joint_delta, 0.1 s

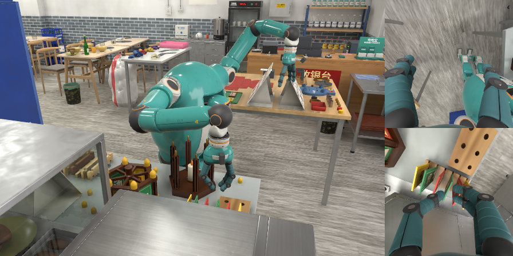R joints 63 79 -35 79 87 -105 -36, 480 -480 216, -1 1 -100, 65 76 0, 14, tips 0 -16 145, 12 15 147, -12 15 147. L joints 5 136 21 109 -43 85 -60, 340 328 370, 0 0 -100, 0 -100 0, 126, tips 0 75 145, 12 -74 147, -12 -74 147. Torso joints 475. Base. Camera 930 -1156 756, -58 71 -39, 77 63 0

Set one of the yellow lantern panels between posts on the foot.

R552438474414451493557501t500499500i500501500m500501500 L500500500500500500500500 B500500500
